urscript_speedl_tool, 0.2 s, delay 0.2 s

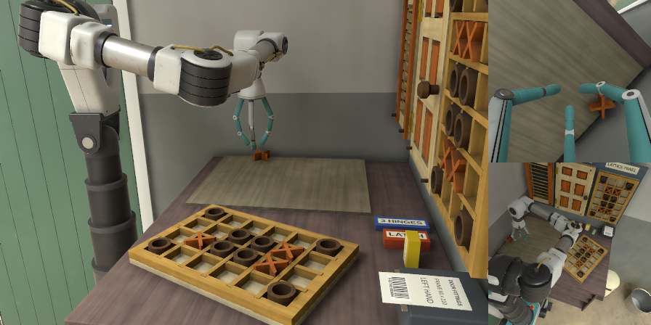R 16 363 1244, 1 99 11, 9 -11 99, 35, tips 0 -24 199, 21 12 199, -21 12 200. Base. Camera 458, -1 32 95, 100 4 0

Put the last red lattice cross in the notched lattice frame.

speedl(in_tool([-0.007, 0.125, 0.085, -0.02, 0.00, 0.20]), a=5)
rq_move(205)
set_thumb([0.000, 0.000, 0.000])
set_index([0.000, 0.000, 0.000])
set_middle([0.000, 0.000, 0.000])
set_base([0.000, 0.000, 0.00])
